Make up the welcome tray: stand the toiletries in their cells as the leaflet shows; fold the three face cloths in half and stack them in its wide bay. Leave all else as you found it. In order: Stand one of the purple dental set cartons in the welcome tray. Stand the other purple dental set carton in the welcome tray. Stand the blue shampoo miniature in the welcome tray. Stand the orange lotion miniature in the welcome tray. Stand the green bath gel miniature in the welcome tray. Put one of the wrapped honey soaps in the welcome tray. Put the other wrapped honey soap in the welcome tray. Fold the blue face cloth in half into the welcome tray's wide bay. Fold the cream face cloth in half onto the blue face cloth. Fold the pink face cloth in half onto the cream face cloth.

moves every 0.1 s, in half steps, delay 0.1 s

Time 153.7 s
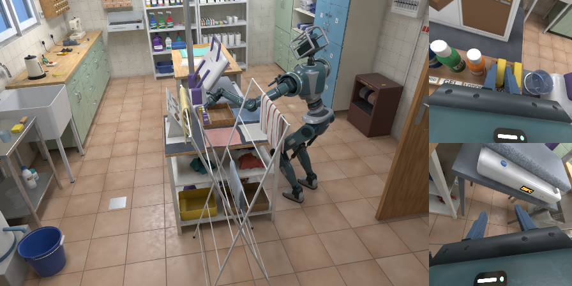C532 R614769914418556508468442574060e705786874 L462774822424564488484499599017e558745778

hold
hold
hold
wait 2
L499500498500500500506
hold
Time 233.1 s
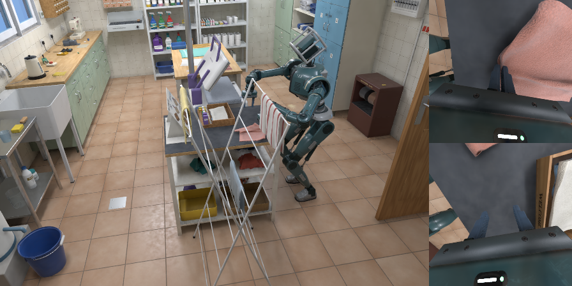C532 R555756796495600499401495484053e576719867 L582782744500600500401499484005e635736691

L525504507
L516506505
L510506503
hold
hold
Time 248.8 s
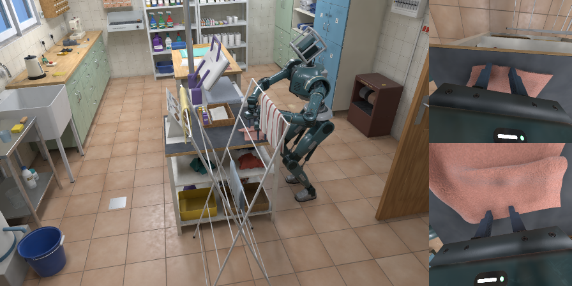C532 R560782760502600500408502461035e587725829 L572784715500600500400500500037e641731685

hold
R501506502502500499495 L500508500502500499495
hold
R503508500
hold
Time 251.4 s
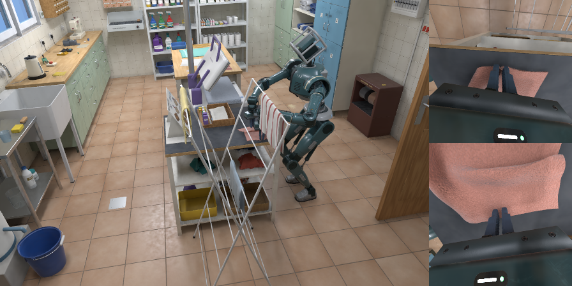C532 R560782760502600500408502461007e587725829 L572784715500600500400500500009e641731685

hold
R502508499500500500507
hold
R500506500 L500508500
L500508500499500498490
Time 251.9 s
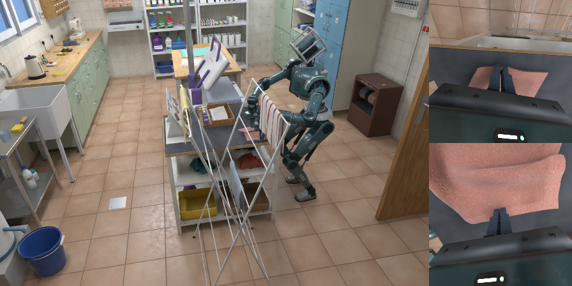C532 R560782760502600500408502461003e587725829 L572784715501600500400501500005e641731686

R500508500502500499495
hold
hold
hold
R500506500
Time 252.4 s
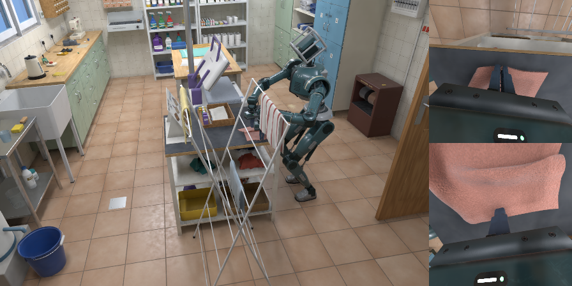C532 R560782760502600501408502461000e587725829 L572784715501600500400501500004e641731686

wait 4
R500508500
hold
hold
R500498500
R500494500500500500540
R503490500499500498540
R504488499499500498540
R506490498500500500540
R507494500500500500540
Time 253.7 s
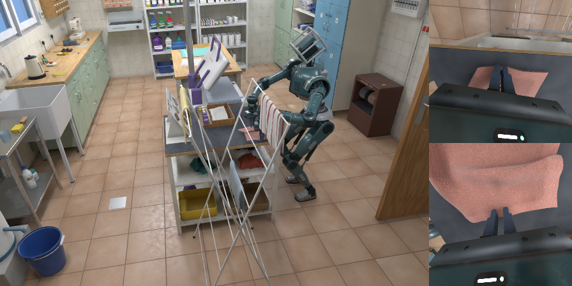C532 R560780760503600500408502461017e586725829 L572784715501600500400501500004e641731686

R507498500500500500534
R506500498
hold
R502500499
hold
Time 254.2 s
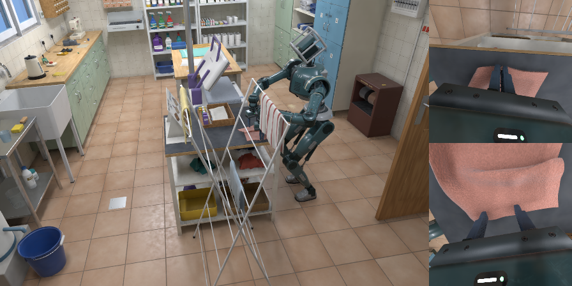C532 R562779760502600500408502461060e586724830 L572784715501600500400501500004e641731686

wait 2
R500504500
R500506500
R500510500
R499510498
R499510498
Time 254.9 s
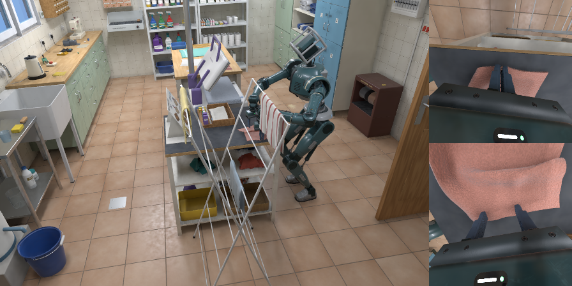C532 R562780760502600500408502461060e586725830 L572784715501600500400501500004e641731686

R500510500
R500512500
R500512500
hold
hold
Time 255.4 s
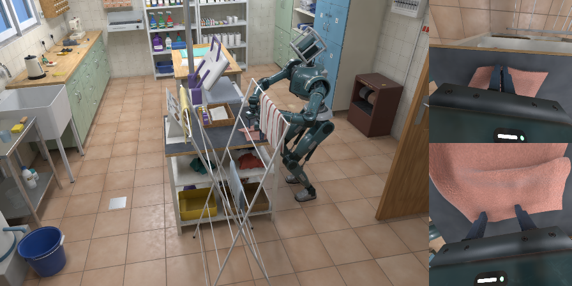C532 R562781760503600500408502461060e586726830 L572784715501600500400501500004e641731686

hold
R500510500
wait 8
R500508500500500500493
hold
R500510500
hold
R497510500501500502495
hold
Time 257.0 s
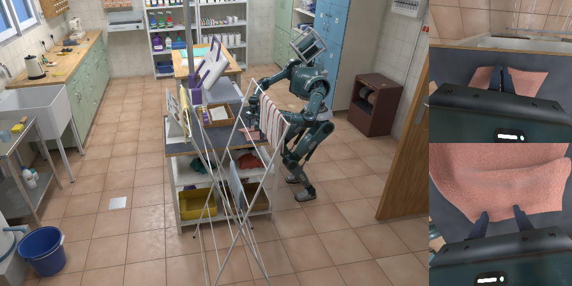C532 R562781760503600500408503461050e586726830 L572784715501600500400501500004e641731686

hold
hold
R497510500500500500493
hold
R500508500
R499502498500500500500 L499502498500500500500
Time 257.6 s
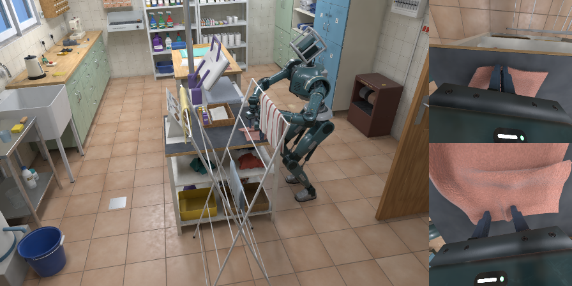C532 R562781760503600500408503461044e587726829 L572784715501600500400501500004e641731686

hold
hold
R500502500500500500503
hold
R500504500500500500497
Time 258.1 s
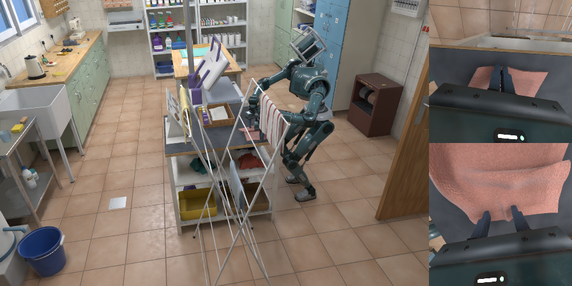C532 R562781760503600501408503461046e587725829 L572784715501600500400501500004e641731686

R500504500500500500490
hold
R500506500500500500509
R500508500
hold
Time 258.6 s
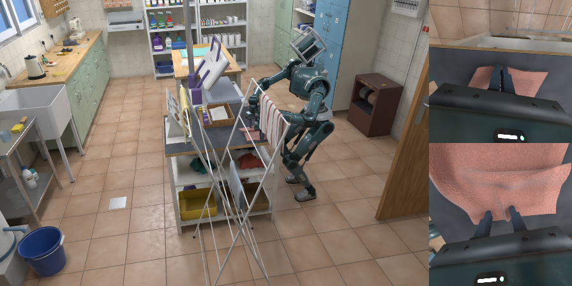C532 R562781760503600501408503460042e587725829 L572784715501600500400501500004e641731686

hold
R500508500
hold
hold
hold
R500510500
hold
R500508500500500500496
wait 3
R500508500500500500492
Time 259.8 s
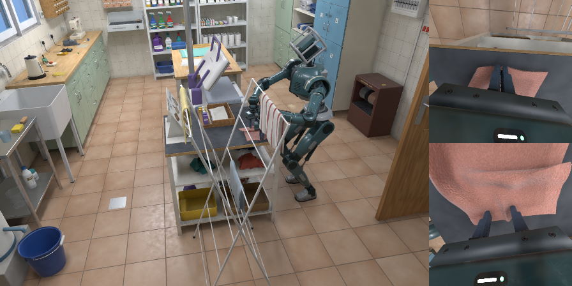C532 R562782760503600500408503460041e587726830 L572784715500600500400500500004e641731686

hold
R500508500500500500495
R500510500
R500508500502500499495
hold
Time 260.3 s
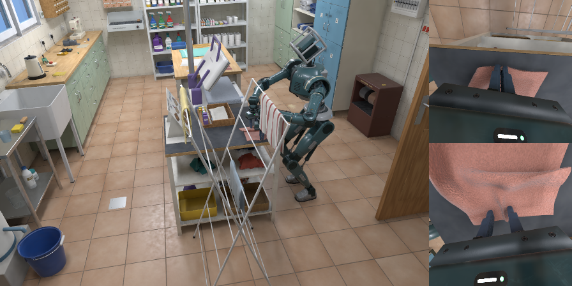C532 R562782759502600500408502460026e587726830 L572784715501600500400501500004e641731686

R501508502502500499493
hold
R503510500500500500494
hold
R503508500500500497494
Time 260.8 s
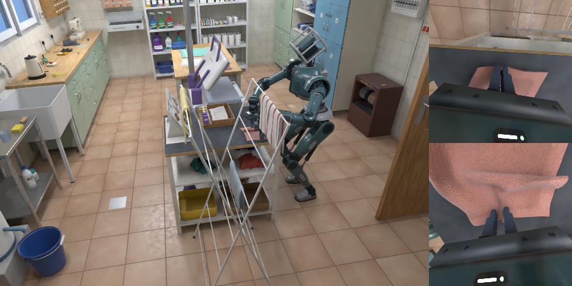C532 R562782759502600500408502460015e587726829 L572784715501600500400501500004e641731686

hold
R503508500500500497496
hold
R504510502502500499500
hold
hold
hold
R504508502
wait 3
R504510502
hold
hold
R504508502
hold
hold
R504510502
hold
hold
R504508502
hold
hold
R504510502
hold
hold
R504508502
hold
hold
R504510502
hold
hold
R504508502
hold
hold
R504510502
hold
hold
R504508502
hold
hold
R504510502
hold
hold
R504508502
hold
hold
R504510502
hold
hold
R504508502
hold
hold
R504510502
hold
hold
R504508502
hold
hold
R504502505502502499500 L499496498
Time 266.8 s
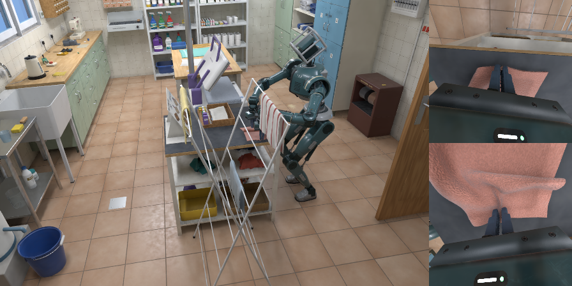C532 R561782759502600500408502460007e587725829 L572784715501600500400501500004e641731686

R505494506502504499500 L499488498500498500500
R503482508500506500500 L499476498500496500500
R503470510500508500500 L498466501500496500500
R501460512501510502500 L498458501500496500500
R501454514501510502500 L500454500500496500500
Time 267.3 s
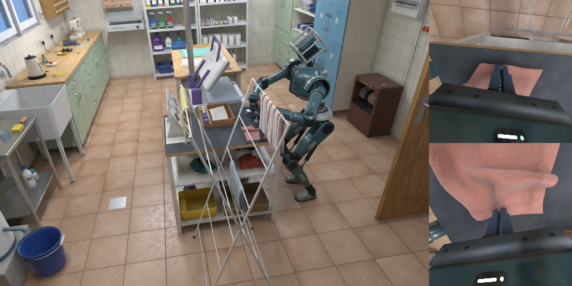C532 R562777761502600500406502465005e585724832 L572778715500600500400500498004e641730685

R501452514500510503500 L500452500500494500500
R499450516498512504500 L498450501500492503500
R499452516499512506500 L497450502499492506500
R499452516499510508500 L498452504499490506500
R499452516499510508500 L496452505499490508500
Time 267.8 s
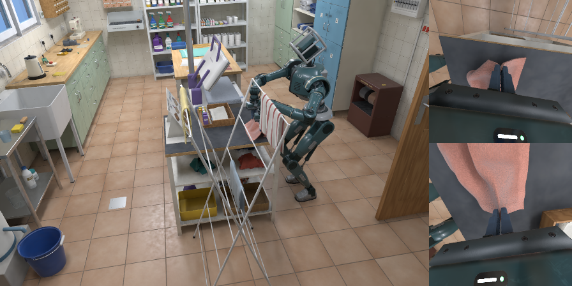C532 R562764765498600500403498474005e582719837 L571765715498600500400498492004e640726685

R495454516498510507500 L496454508499490508500
R494454519498510507500 L494454509499490508500
R494458522499510508500 L492456513499490508500
R489458525498508511500 L490458517498494511500
R486460528498504514500 L486460522498498514500
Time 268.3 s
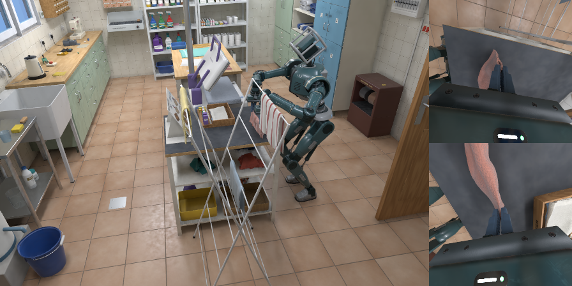C532 R561753770490600498402490483005e579714843 L570753718490599498402490484004e638723685

R482462530498500514500 L483464527499500516500
R481466531498500514500 L481464529499500516500
R479466533498500514500 L480466530497500517500
R480466534499500516500 L479466533497500517500
R480466534499500516500 L480468534497500517500
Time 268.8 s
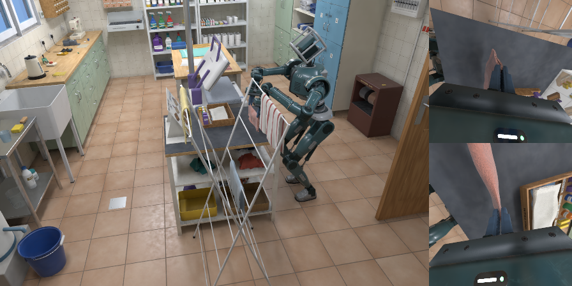C532 R556743778477597496404477484005e577709852 L565744725477597496404476484004e634721686

R480466534498500514500 L481468531498500514500e480486510
R481470531498500514500 L481470529498500514500e483478507
R484476526498500511500 L483476525498500511500e488474504
R490482520499500508500 L489482518499500508500e491484504
R491486514499500506500 L492486513500500507500e492490506
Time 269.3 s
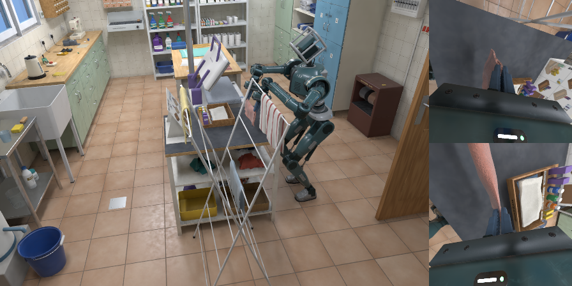C532 R552735786466594495407465485005e575705860 L560736732466594494408465485004e629717689

R496492508 L496492508499500506500
hold
hold
hold
hold
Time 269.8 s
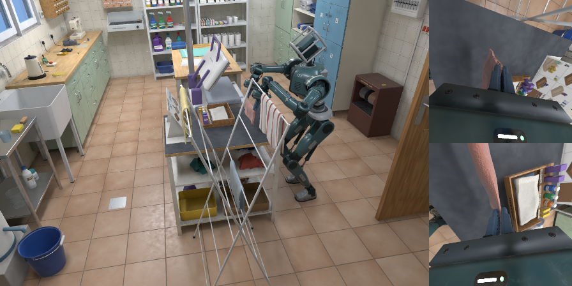C532 R551734788464593494408464485005e575704863 L560735734463593494409463485004e629715689

hold
hold
hold
hold
hold
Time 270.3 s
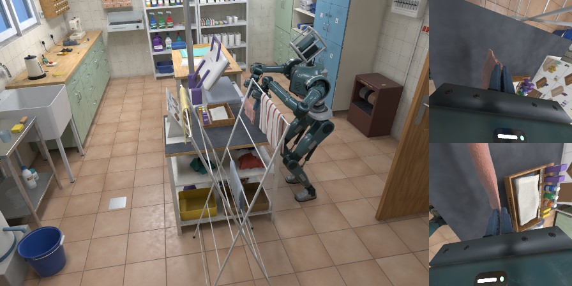C532 R551734788464593494408464485005e575704863 L560735734463593494408463485004e629715689

hold
hold
hold
hold
hold
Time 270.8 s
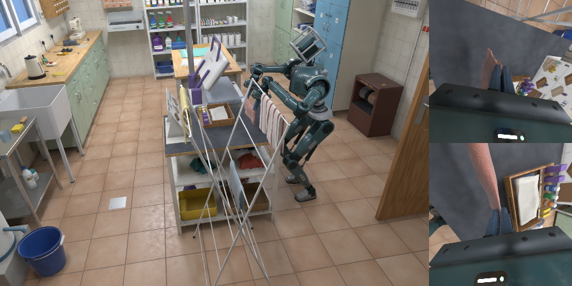C532 R551734788464593494408464485005e575704863 L560735734463593494408463485004e629715689

hold
hold
hold
R498500501500500503500 L498500501
R495500506 L495500506
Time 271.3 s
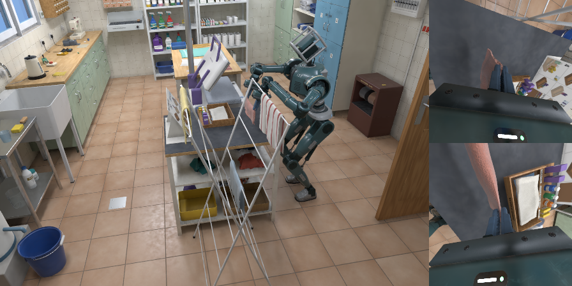C532 R551734788464593494408464485005e575704863 L560735734463593494408463485004e629715689

R491500514 L491500514500500503500
R483498525500500503500 L483498525
R479498533499500506500 L479498533499500506500
R473498542499502506500 L473498542499500506500
R470498547499500506500 L471498548500502507500
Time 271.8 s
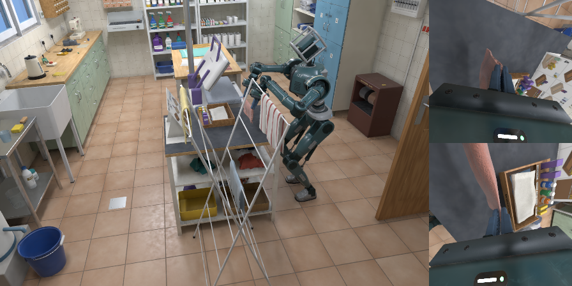C532 R547734793461592494409461485005e575704867 L556735739461592493409460485004e624716692

R467496549498500507500 L468498551499502508500
R466496552499500508500 L468498551499500508500
R468496551500500507500 L468498551498500507500
R466498552500500507500 L468496551500500507500
R468498551498500507500 L468496551500500507500
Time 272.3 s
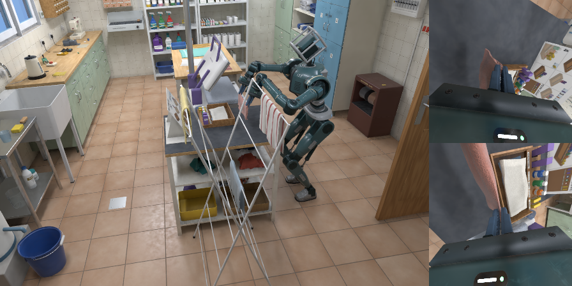C532 R539733806456589493412455485005e576705880 L548734753456589493412455486004e615715701

R468496551498502507500 L467498549499500508500
R467496549500500507500 L465498548499500508500
R464498546500500507500 L464498546499500508500
R459498542499500508500 L461498541499500508500
R457498539499500508500 L457498536499500508500
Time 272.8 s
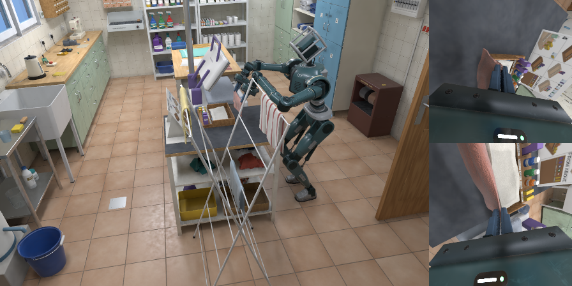C532 R530732819450586492415450486005e579707891 L539734765450586492415450486004e607715711

R453498534499500508500 L452498533499500508500
R450500529499500508500 L451500528499500508500
R444502526500500510500 L446500524498500511500
R444502521500500510500 L443500520498500511500
R444502518497500510500 L441500518498502511500
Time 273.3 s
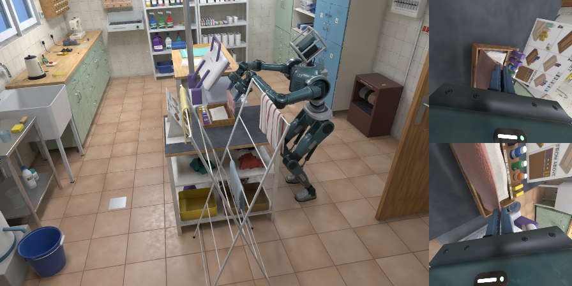C532 R516732827444582491419443487005e581708895 L526734773444582491419443487004e601713721

R443502517497500510500 L443502517498502511500
R442504515500500510500 L443502514500500510500
R443504510500500510500 L443504510500500510500
R444506504500500510500 L441506504498500511500
R441508501498500511500 L441508501498500511500
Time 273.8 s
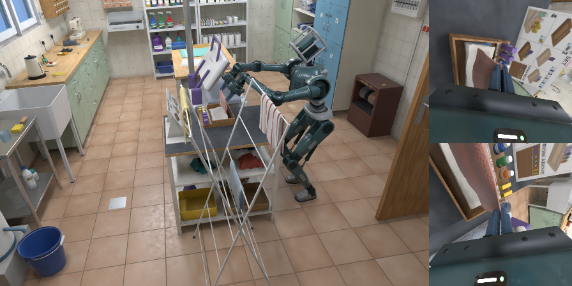C532 R501733830437577490424436488005e580710894 L511735776438578490423437488004e597713731

R442510498497500510500 L440508496500500510500
R442510495499500508500 L442508495499500508500
R448508493499500508500 L448508493499500508500
R456506495499500508500 L456506495499500508500
R468504496 L466504495
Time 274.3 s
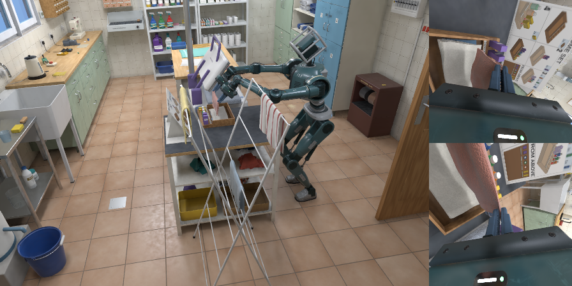C532 R487735829431572489429431489005e578711887 L496737775432573489428431489004e595712740

R478502496500500503500 L476502498499500506500
R489500498500500503500
L497500500
R500500500
hold
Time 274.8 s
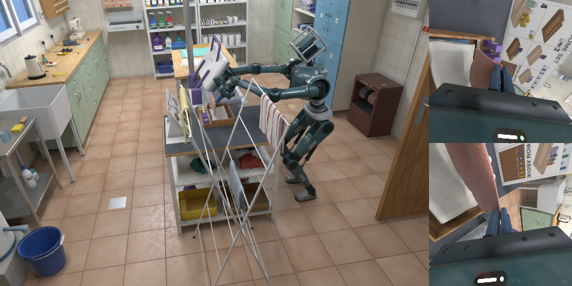C532 R483736829430570489431429489005e577712883 L492738775430571489430429489004e594712743

hold
hold
hold
hold
hold
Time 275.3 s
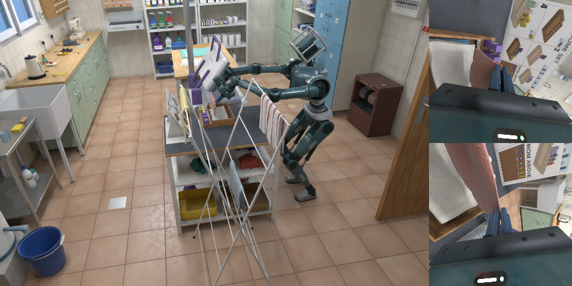C532 R483736829430570489431429489005e577712883 L492738775430571489430429489004e594712743

hold
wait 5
R499504498 L497504500
R497508500 L496508501
R497514500 L496514501
R496518501 L496516498
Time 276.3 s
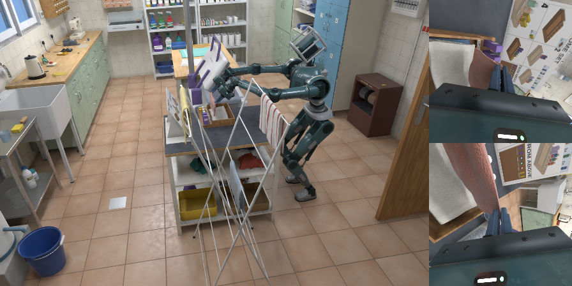C532 R482737829430570489431429489005e577712883 L491739775430571489430429489004e594712744

R497522500 L494522499
R497524500 L494524499
R498526501 L496526501500498500500
R498526501 L500524500
R504524502 L506524501
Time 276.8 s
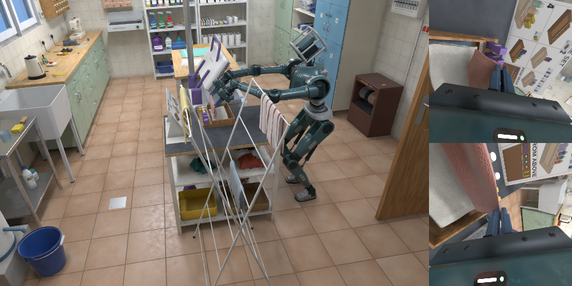C532 R481743829430570489431429489005e577715883 L490745774431571489430430488004e594714745

R508524501 L508524501e503508483
R514520502 L513522501e503512480
R517520503502500499500 L516518501e503514480
R518518504 L518520504
R518522501 L517520503
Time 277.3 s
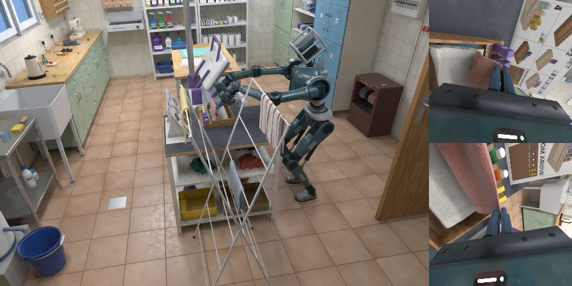C532 R484748829430571489430429489005e578718885 L494750775430571489430430488004e595718742

R518520501499500498500 L520520503
R520518503 L520520503500500497500
R521518505500500497500e505500516 L520518503
R520520503 L520518503
R518516504500500497500 L520520503500500497500
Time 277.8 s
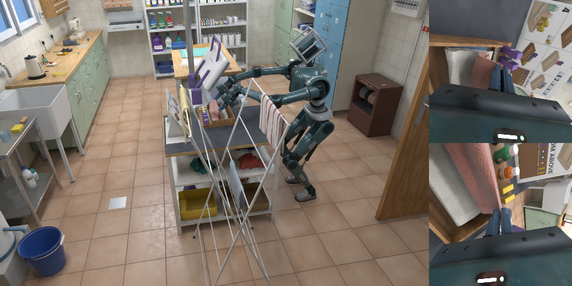C532 R490754830431572489429430489005e579720889 L499755776431572489429430488004e596721738

R520518503500500497500 L520518503
R521518505500500497500 L521516505
R521520505500500497500 L520518503500500497500
R520520503500500497500 L518520501
R520520500500500497500 L520520503500500497500
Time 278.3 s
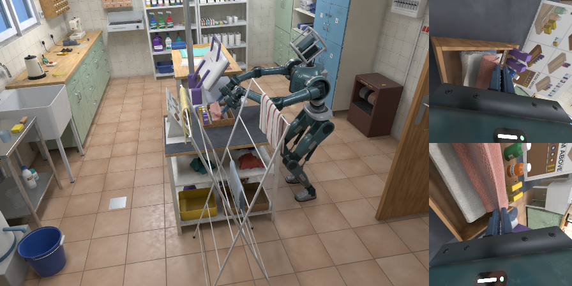C532 R495758831433573489428432488005e581722893 L504760777433574489427432488004e598724734

R521520502500500497500 L521520502500500497500
R521518505500500497500 L520520503500500497500
R520518503499500496500 L520520503500500497500
R520518503501500494500 L520518503499500496500
R517518503 L517516503
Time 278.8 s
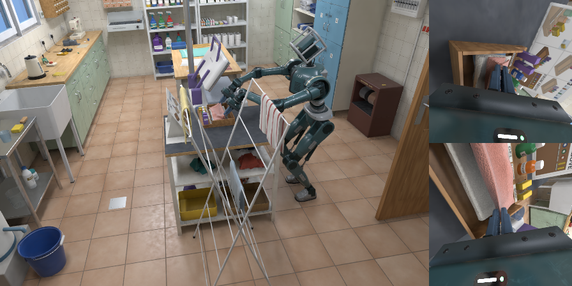C532 R500763832435575489426434488005e583724896 L509765778435575490426434488004e599728732

R515514504 L514514502500500497500
R511510502 L511512502
R508508501500500497500 L508508501500500497500
hold
hold
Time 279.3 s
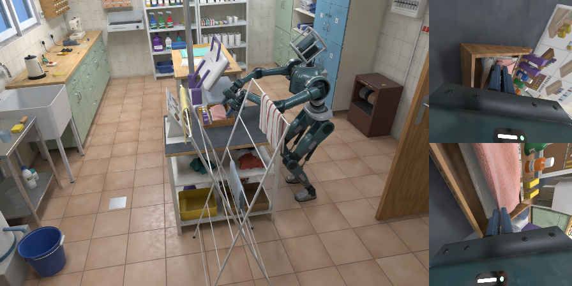C532 R503766832437577490424436488005e584726897 L512768778437577490424436488004e600729730

L500500500
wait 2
R504500499 L506502501
R510500500498500501500 L511502502
L510502500
hold
R500500500
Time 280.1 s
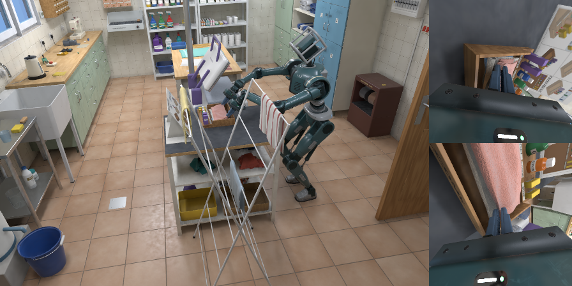C532 R505767832436576490425435488005e584726898 L514768778437577490424436488004e601730730

hold
R500500500500500500519 L500500500501498502520
L498498501
R497498500 L497498500500500500500
R497496500 L496496501
